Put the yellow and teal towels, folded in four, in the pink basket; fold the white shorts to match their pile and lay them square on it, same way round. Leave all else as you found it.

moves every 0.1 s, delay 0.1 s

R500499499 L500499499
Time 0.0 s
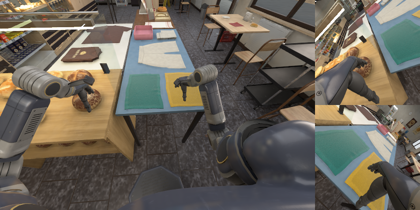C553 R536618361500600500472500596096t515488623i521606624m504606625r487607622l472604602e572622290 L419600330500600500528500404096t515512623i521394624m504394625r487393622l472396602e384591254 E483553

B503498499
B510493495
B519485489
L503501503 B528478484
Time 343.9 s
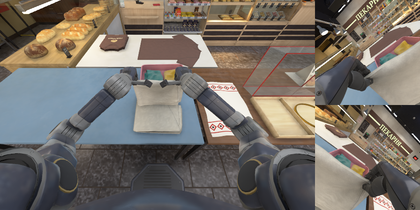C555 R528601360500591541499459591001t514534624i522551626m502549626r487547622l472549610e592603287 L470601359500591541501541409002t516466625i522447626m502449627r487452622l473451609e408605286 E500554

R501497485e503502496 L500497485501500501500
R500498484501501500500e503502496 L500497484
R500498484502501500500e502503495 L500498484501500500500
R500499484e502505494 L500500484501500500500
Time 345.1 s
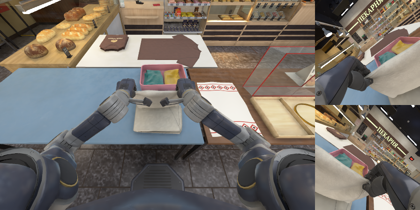C555 R528603341500589545500455589001t514534624i522552626m502549626r487547622l472549610e594610279 L470603340499589545500545411002t516466625i522447626m502449627r487452622l473451609e407611277 E500554

R500505485501500500500 L500505485501500500500
R500506485502500500500 L501506485501500500500
R501506485 L501507485501500500500e497504489
R501507486501500500500 L500507486
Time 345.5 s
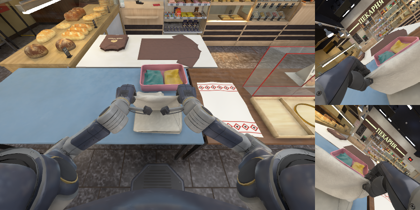C555 R528606335500588548500452588001t514534624i522552626m502549627r487547622l472549610e594613273 L470606334500588547501547412002t516466625i522447626m502449627r487452622l473451609e407615271 E500554

R500508486e506503488 L500507486501500500500
R500509487501499500500 L500508486
R501508487 L500509487501500501500
R501508487501500500500 L500509488
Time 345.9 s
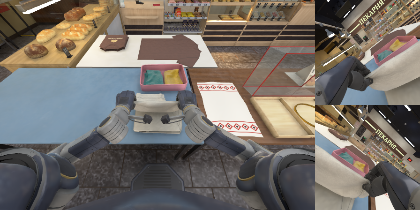C555 R528609330499587549499451587001t514534624i522552626m502549627r487547622l472549610e597615267 L470609329499588548501548412002t516466625i522447626m502449627r487452622l473451609e405616266 E500554

R501509488 L500509488501500500500
R500510488 L500509488
R500510488 L500510488
R501510488501500500500 L501510489501500500500
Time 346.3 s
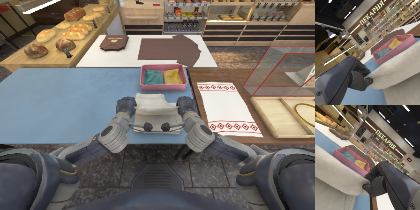C555 R528614325500587550499450587001t514534624i522552626m502549626r487547622l472549610e599614262 L470614324499587549501549413002t516466625i522447626m502449627r487452622l473451609e401616261 E500554

R501510489 L501510489
R501510490 L500510490
R501509492 L500509492
R501507494 L500507494
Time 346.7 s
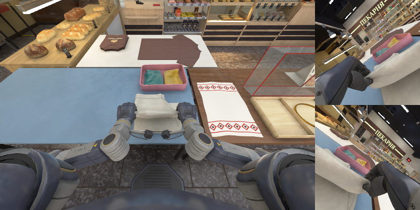C555 R529618320500586551499449586001t514534624i522552626m502549626r487547622l472549610e603612259 L471618320499587550501550413002t516466625i522447626m502449627r487452622l473451609e398613259 E500554

R500504496 L500504495
R500502497 L500502497
hold
hold
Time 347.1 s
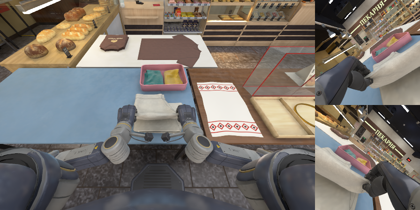C555 R529620319500586550499450586001t514534624i522552626m502549626r487547622l472549610e604611259 L471620319499587550501550413002t516466625i522447626m502449627r487452622l473451609e397612258 E500554

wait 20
R500501497 L500501497
R501503496499500500500 L500504496499500500500
R501506494498500500500 L500507495498500500500
R501509493497500500500 L501509494498500500500
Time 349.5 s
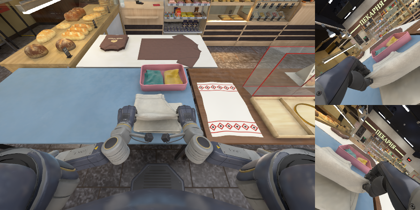C555 R529621319500587550499450587001t514534624i522552626m502549626r487547622l472549610e605611258 L471621318499587549501549413002t516466625i522447626m502449627r487452622l473451609e396612258 E500554

R501510493497500500500 L500509494498500500500
R501509493497500500500 L500510494497500500500
R500510494497500500500 L501510494497500499500
R500510494497500500500 L501510494497500500500
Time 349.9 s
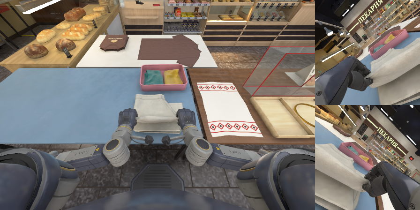C555 R529625316500589546499454589001t514534624i522552626m502549626r487547622l472549610e606610258 L471626316499589546501546411002t516466625i522447626m502449627r487452622l473451609e396611258 E500554

R501510494497500500500 L500510495497500500500
R501510495497500500500 L501510495497500500500
R501510496497500500500 L501510495497500500500
R501510496497500500500 L501511496497500500500
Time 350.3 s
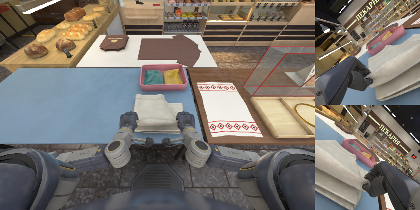C555 R529631314500591541499459591001t514534624i522552626m502549626r487547622l472549610e607609257 L471631314499591541501541409002t516466625i522447626m502449627r487452622l473451609e395611257 E500554

R500511496497500500500 L500511496497500500500
R500511496497500500500 L500511496497500500500
R501510496497500500500 L501510497497501500500
R501508497498500500500 L501508497
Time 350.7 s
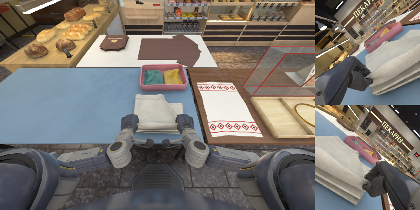C555 R529636312500593537499463593001t514534624i522551626m502549626r487547622l472549610e607609256 L471636312499593537501537407002t516466625i522447626m502449627r487452622l473451609e395611257 E500554

R501506498498500500500 L500506498499500500500
R500504498 L500504498
L500502499499500500500
hold
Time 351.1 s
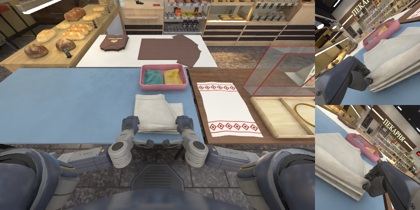C555 R530639312500594535500465594001t514534624i522551626m502549626r487547622l472549610e607609256 L472639312500594535500535406002t516466625i522447626m502449627r487452622l473451609e394610257 E500554

R500500499 L500500499
hold
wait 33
R501500498499500500500t505536484 L500500498499500500500t504461481
R500500497t503524491i498489495m502497496r499508501l498507501 L500500497t502474489i498512494m502504496r499493501l498493501
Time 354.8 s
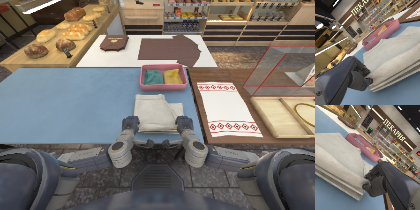C555 R530639311500594534499466594001t514534624i522551626m502549626r487547622l472549610e608608256 L472639311500594534500534406002t516466625i522447626m502449627r487452622l473451609e395611257 E500554

R500500496498500500500t501500499i499511501m501516500r499520502l498521502 L500500496499500500500t499500499i499489501m501488500r499480501l497482502
R500500496t500482501i500525500m501524500r499528500l500529500 L500500496498500500500t498519500i500476499m501474499r499473500l500470500
R500499496499500500500t500477500i499523499m501523499r500520500 L500500497t498524501i499477499m501477500r501480500
R500499496499500500500t500478500i499518498m502515499r502510499l502511498 L500500497499499500500t499523500i499482498m501485498r502491499
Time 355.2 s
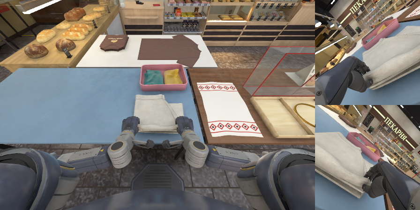C555 R530639310500595532500468595025t515527624i522567627m503566626r486569623l471572611e607609256 L472639310500595532500532405026t515473625i522432627m503432627r486431623l471428611e395611256 E500554

R500499497498500500500t500492500m501510499r501507499l501506499 L500500496t500509499i499492499m501493499r501492499l501494499
R500499497i500503500m501505500 L500499496498500500500t500501499
R500499496499500500500t500502500 L500499497i500501500m500498500
R500500496498500500500r500502500 L500499497499500500500i500501500
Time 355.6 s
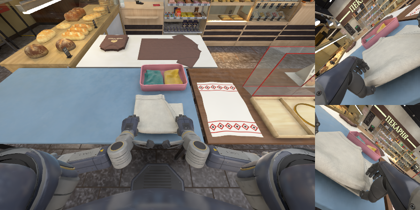C555 R530639309500595530499470595051t515513625i521580625m504579625r487579622l472581610e607609256 L472639309500595530501530405051t515487624i521420625m504421625r487421622l473419609e395611256 E500554

R500500496 L500499496499500500500
R500499497499500500500 L500500496498500500500
R500500497498500500500 L500500496
R500500496 L500500497499500500500
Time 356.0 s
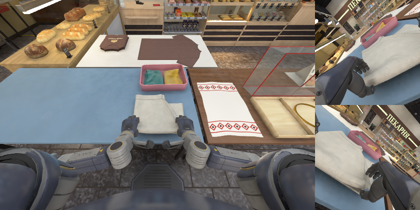C555 R530639308500596528499472596050t515514624i521579626m504579625r487580622l472581610e607609256 L472639308500596528501528404050t515486624i521421625m504421625r487420622l473418609e395612256 E500554

R500499496499500499500 L500500497498500500500
R500499497499500499500 L500499496
R499499497498500500500 L500499496499500500500
R500500496 L499500497499500500500
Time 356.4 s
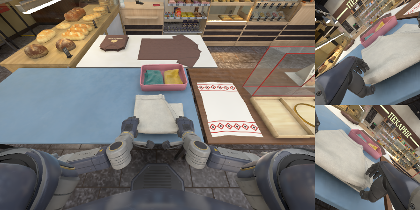C555 R530639307500597525499475597050t515514624i521579626m504579625r487580622l472581610e607610256 L472639306500597526501526403050t515486624i521421625m504421625r487420622l473418609e396612256 E500554

R500500497 L500500498499500500500
hold
L500499499
hold
hold
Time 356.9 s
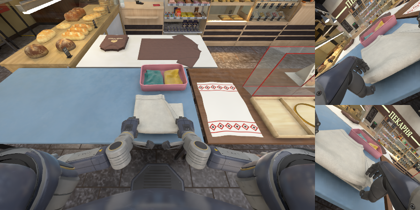C555 R530639306500597524499476597050t515514624i521579626m504579625r487580622l472581610e607610256 L472639306500597524501524403050t515486624i521421625m504421625r487420622l473418609e396612256 E500554

hold
hold
R500500500
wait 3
R500494499499500500500t500492500i500508500m500508500r500508500l500509499 L500494499t500508500i500491500m500491500r500492500l500491499
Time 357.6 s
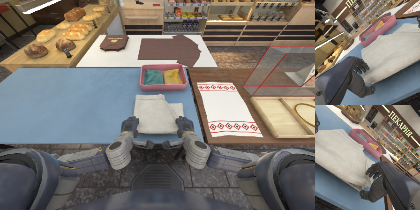C555 R530639306500597524499476597050t515514624i521579626m504579625r487580622l472581610e607610256 L472639306500597524501524403050t515486624i521421625m504421625r487420622l473418609e396612256 E500554

R500486499t500483500i500517500m500517500r500517500l501513498 L500487499499500500500t500516500i500483500m500483500r500484500l500487498
R500480501499500501500t501480500i500522499m500523500r500524500l500517495 L500480500t501520501i500478500m500476500r500476500l500483495
R501477502t500481499i500516499m500520500r500517500l500512495 L499477502499500499500t501518499i500484499m500481500r500484500l500488495
R502477505499500500500t500488498l499510495 L499478506t500512498r500491500l500491495
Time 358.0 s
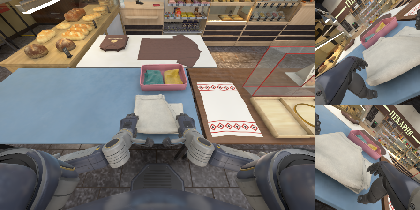C555 R530631307499597523500477597093t515494624i521601625m504602626r487603622l472599605e604612256 L471631307500597523501523403094t515506624i521398625m504398626r487397622l472401605e399615256 E500554

R503479510t500494499i500504499r500504499 L498479510499501500500i500496499r500496500l499494497
R503481515499500500500 L496481515
R504483519r500502500 L495483520499500500500t500501500
R505484521i500501500 L494484522499500500500i500497499l500499499
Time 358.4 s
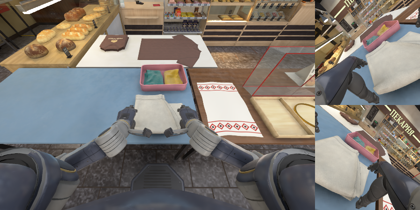C555 R531623313499598521499479598096t515488623i521605624m504606626r487607621l471604602e597617258 L470623313500598521500521402096t515512623i521396625m504394626r487393622l472396602e407620257 E500554

R506483522500500500500 L494483523500501500500
R506483520e496496520 L493483521
R507483517500500500500 L491483518
R509483515 L490483515500501500500
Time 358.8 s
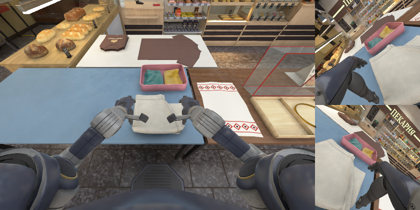C555 R533616321499598520499480598096t515488623i521606624m504607626r487607622l471604602e595617264 L467616322501598520499520402096t515512623i521394624m504394626r487393622l473399604e410621262 E500554

R510483513500500500500 L489483514
R512484513 L487483513500501500500
R514484513500499500500 L486483513500501500500
R516484512 L485484513500501500500
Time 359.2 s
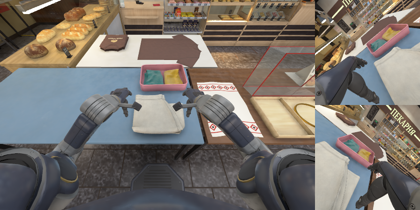C555 R539608328499598519498481598096t515488623i521606624m504607626r487607622l471604602e597612271 L461608329501598519497519402096t515512623i521394624m504394626r487393622l473399604e407616271 E500554

R518484512499499500500 L483484512499502500500
R519484511499498500500 L481484511
R520484510 L480484510500502500500
R522484510500498500500 L479485510500502500500
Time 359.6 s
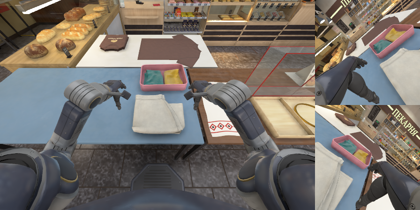C555 R548601334499598518496482598096t515488623i521606624m504607626r487607622l471604602e601608272 L453601335502598518494518402096t515512623i521394624m504394626r487393622l473399604e402611273 E500554

R523485509e512488497 L478485509500502500500e487488500
R521487507500498499500 L479486507500502500500
R519488506 L481488506
R515491504500499500500 L485491504500501500500
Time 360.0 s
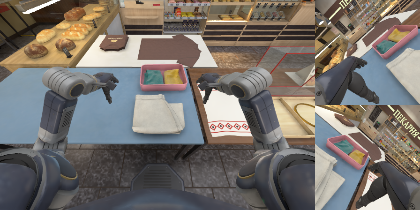C555 R556596337499598518493482598096t515488623i521606624m504607626r487607622l471604602e605604271 L445596338502598518492518402096t515512623i521394624m504394626r487393622l473399604e398607273 E500554

R510494502 L490494502
R505497501 L495497500
R502499500500500500500
hold
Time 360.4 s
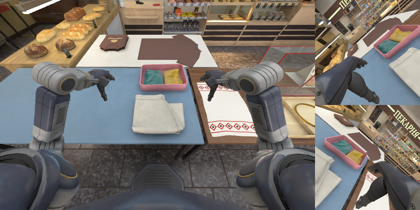C555 R560594339498598517492483598096t515488623i521606624m504607626r487607622l471604602e607602270 L441594340502598518491518402096t515512623i521394624m504394626r487393622l473399604e397605272 E500554

R500499498
hold
hold
hold
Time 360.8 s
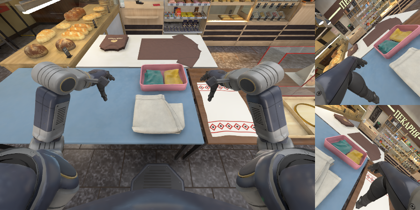C555 R560594338498598517492483598096t515488623i521606624m504607626r487607622l471604602e607602270 L441594340502598518491518402096t515512623i521394624m504394626r487393622l473399604e397605272 E500554

hold
hold
hold
hold
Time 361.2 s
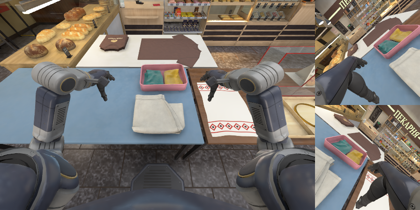C555 R560594338498599517492483598096t515488623i521606624m504607626r487607622l471604602e607602270 L441594340502598518491518402096t515512623i521394624m504394626r487393622l473399604e397606272 E500554

hold
hold
hold
hold
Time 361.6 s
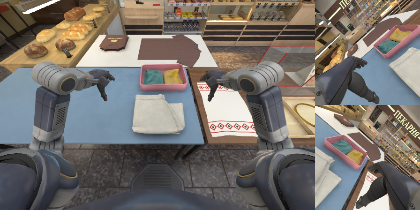C555 R560594338498599517492483598096t515488623i521606624m504607626r487607622l471604602e607602270 L441594340502598518491518402096t515512623i521394624m504394626r487393622l473399604e397606272 E500554

done
